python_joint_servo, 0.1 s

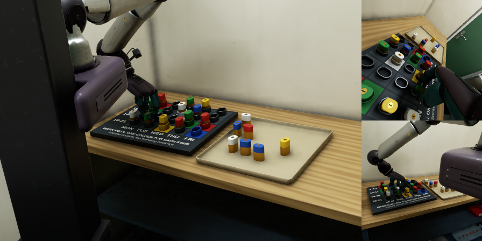R joints 21 88 51 79 92 -89 -12, 526 -13 63, 0 0 -100, -37 -93 0, 15, tips 15 31 124, 24 61 125, 6 62 125, -10 43 56, -22 42 51. Torso joints 913. Camera -842 -457 629, 90 22 -39, 20 -98 -9
arm.servo_j([0.369, 1.529, 0.894, 1.384, 1.614, -1.546, -0.206])
arm.gripper.move(0.015)
arm.move_thumb(0.015, 0.031, 0.124)
arm.move_index(0.024, 0.061, 0.125)
arm.move_middle(0.006, 0.062, 0.125)
arm.move_ring(-0.010, 0.043, 0.056)
arm.move_little(-0.022, 0.042, 0.051)
torso.move(0.913)

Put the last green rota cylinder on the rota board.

arm.servo_j([0.371, 1.525, 0.895, 1.387, 1.617, -1.548, -0.207])
arm.gripper.move(0.020)
arm.move_thumb(0.015, 0.028, 0.124)
arm.move_index(0.024, 0.065, 0.125)
arm.move_middle(0.006, 0.065, 0.125)
arm.move_ring(-0.011, 0.043, 0.056)
arm.move_little(-0.021, 0.042, 0.051)
